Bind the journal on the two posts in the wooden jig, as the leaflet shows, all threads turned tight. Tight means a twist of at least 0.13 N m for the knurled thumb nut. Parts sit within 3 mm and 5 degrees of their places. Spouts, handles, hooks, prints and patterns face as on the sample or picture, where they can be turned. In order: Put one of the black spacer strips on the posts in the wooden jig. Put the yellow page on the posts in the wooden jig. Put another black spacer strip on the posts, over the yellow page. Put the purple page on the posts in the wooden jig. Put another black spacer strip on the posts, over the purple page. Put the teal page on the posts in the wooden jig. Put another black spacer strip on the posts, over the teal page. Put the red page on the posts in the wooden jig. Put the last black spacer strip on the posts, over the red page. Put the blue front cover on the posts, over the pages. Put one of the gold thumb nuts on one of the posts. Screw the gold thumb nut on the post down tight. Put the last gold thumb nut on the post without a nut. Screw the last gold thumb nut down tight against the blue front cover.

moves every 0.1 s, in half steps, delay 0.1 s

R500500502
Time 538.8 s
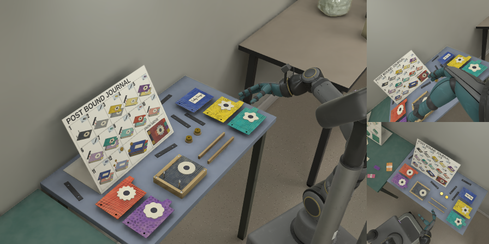C540 R562738559414533462477540588081t513490603i518589604m503590605e629716477

Rm500499500
Ri498500500m500484499
Ri496500500m500463488
Ri496500500m501453468
Ri497500500m502464463
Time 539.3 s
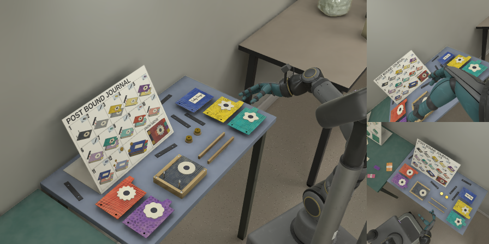C540 R562738559414533462477540588074t513490603i515589604m503563600e629716477

Rm501483472
hold
Rm500498494
Rm500500496
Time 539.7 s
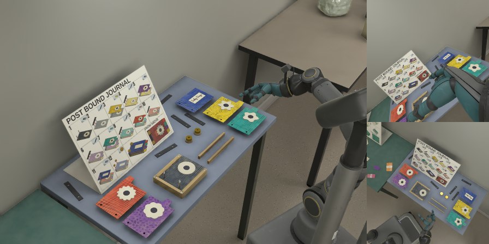C540 R562738559414533462477540588061t513489603i513589604m505537566e629716477

B503502505
B509508519
B517516536
B524523551
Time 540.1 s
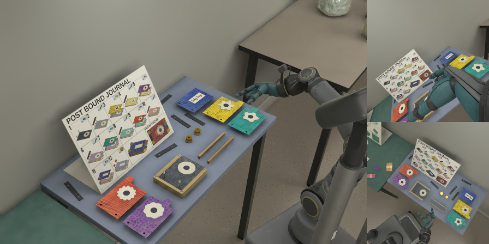C540 R559737558415533460475540588061t513489603i513589604m505537562e627716478

B529527561
B530529564
B529527561
B524523552
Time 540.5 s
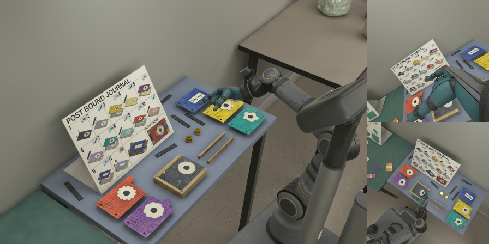C540 R526738546424533444458540581061t513489603i513589604m505537562e612716481

B517516537
B509508519
hold
hold
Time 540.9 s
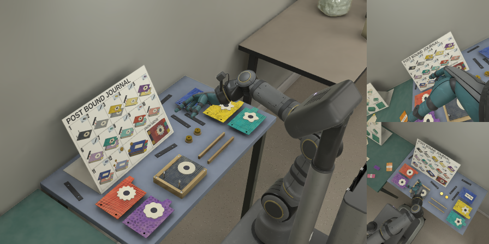C540 R511738538429534438451540577061t513489603i513589604m505537562e601716481

hold
hold
R480510489502492498500t500501500i500499500
R461522475504482496500t500506501i500494501
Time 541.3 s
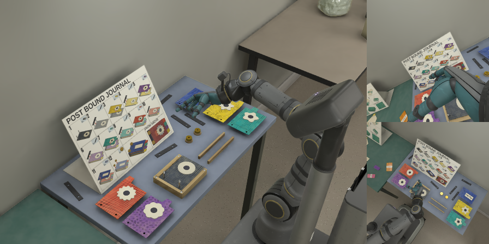C540 R512738539429533438451540577061t513489603i513589604m505537562e601716481

R439534462508472492500t500509499i499489497
R429542458512466490500t500512494i500485489
R423544457514462488500t500513488i500487487
R423544461516460487500t500511488i501490490
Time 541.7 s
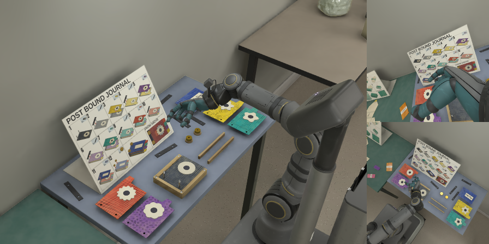C540 R502744531443540429440539570041t513501601i513573598m505537562e596714485

R425544465518460487500t501511492i501490496
R427542468520460487500t501511496i501491499
R429540472522462489500t500509499i500495500
R431538474524462489500t500503499i500498499
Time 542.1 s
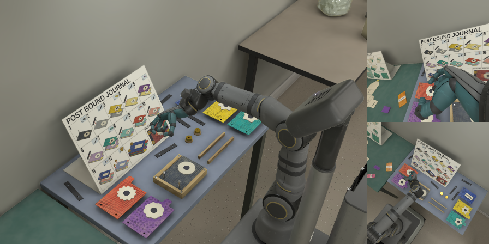C540 R490752525465552422427537558021t514515591i514561592m505537562e585714492

R435538476526464491500t500509497i501491496m501500498
R437538478526464491500t500500499i500499500m501500500
R439536480528464493500t500501500
R439536484528464493500m500500501
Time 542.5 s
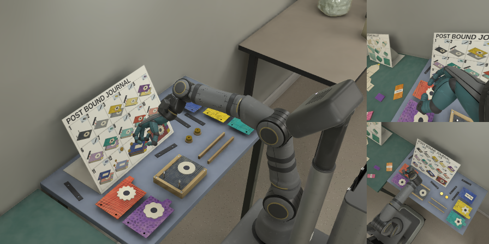C540 R479759520486566426418534546014t514520589i514557590m506537562e573716498

R441534484530466495500
R443534486530466495500
R445532486532468497500
R448534488532468499500
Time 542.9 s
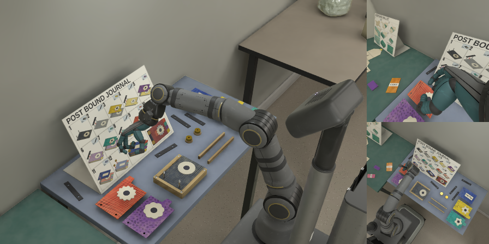C540 R469766518504579438410530533016t514520590i514559591m505537562e562720501

R448532490532468499500
R450534492534468501500
R450532492534468503500
R452532494534468503500
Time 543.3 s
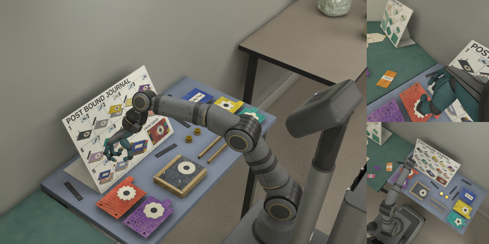C540 R461771516514588454406526521016t514520590i514559591m505537562e552726502

R454532494534468505500
R456534495534470505500
R456532495534470507500
R456532497534470509500
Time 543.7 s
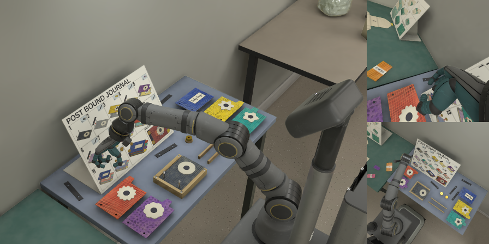C540 R452778516518596480402520505016t514520590i514559591m505537562e544731501

R458532499534470511500
R460534499534470511500
R460534501534470513500
R460534501532472513500
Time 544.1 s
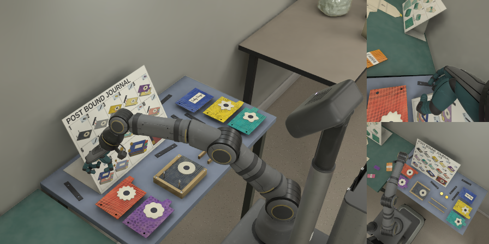C540 R444784516514599504401514491016t514520590i514559591m505537562e539736499

R462534505533472515500
R462534505533472517500
R464536507533472517500
R464536507533472519500
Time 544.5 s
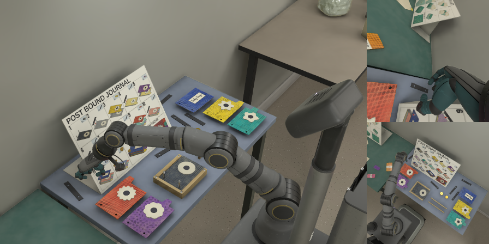C540 R437791517502597525403508476016t514520590i514559591m505537562e537738498

R464538509533472519500
R464538511533472521500
R466540513531472521500
R466544515531472521500
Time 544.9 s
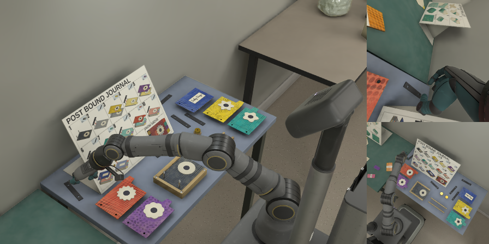C540 R430797519485589543408504461016t514520590i514559591m505537562e535740497

R465552519525478519500
R463558521519484515500
R467558521510490510500
R477552517
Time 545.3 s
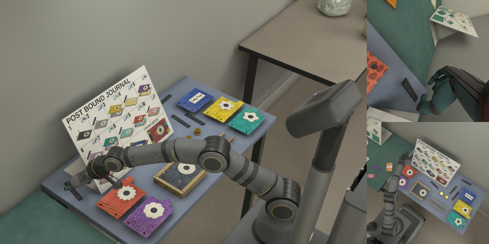C540 R423806522470580552414501449016t514520590i514559591m505537562e533744499

R486534510
R494516506500500502500
hold
hold
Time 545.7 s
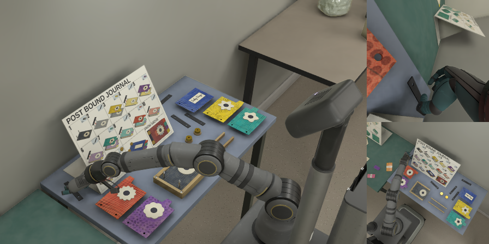C540 R420812524468579553414500448016t514520590i514559591m505537562e530750502

hold
hold
R502498500
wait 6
R502498502
hold
hold
R498504508500498500500
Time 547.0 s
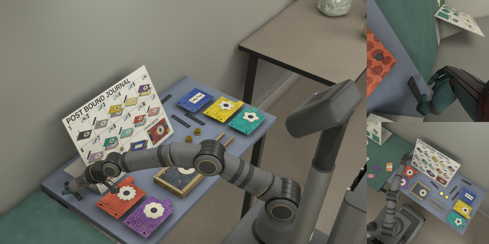C540 R420812524468579553414500448016t514520590i514559591m505537562e530750502

R494512512498496498500
R493518516498494498500
R493520516498494498500
R494518514498496500500
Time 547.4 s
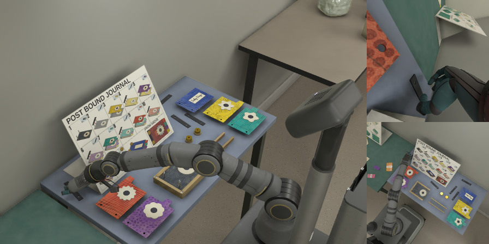C540 R419814526468580551416500446016t514520590i514559591m505537562e529753504

R496516510
R498514506
R500510502
hold
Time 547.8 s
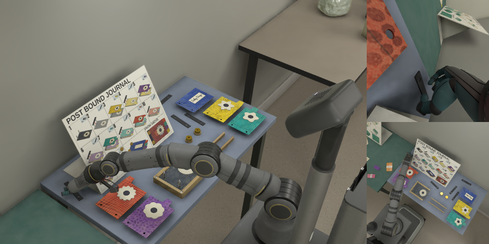C540 R418817527467580550416500445016t514520590i514559591m505537562e528756506

hold
hold
R500500502t501504500i501495500
hold
Rt501504500i501495500
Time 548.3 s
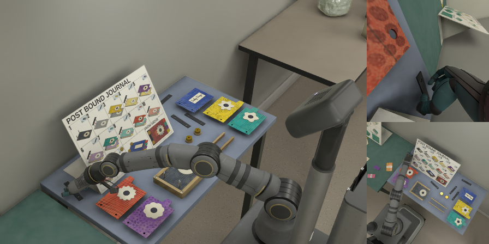C540 R418818527467580550416500445015t514520590i514559591m505537562e528757506

Ri500495500
Rt500502500i500495500
Rt500502500i500495500
Rt500503500i501495500
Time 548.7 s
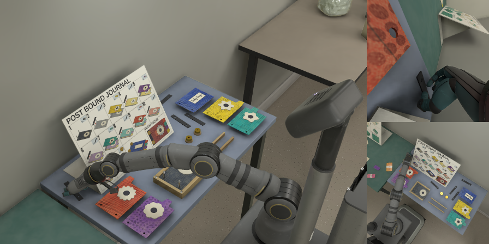C540 R418818527467580550416500445007t515524590i515552592m505537562e528757506

Rt500503500i501495500
R502500500t500500499i500498499
Rt500504498i501496497m500500498
Rt500507496i501493495m500500497
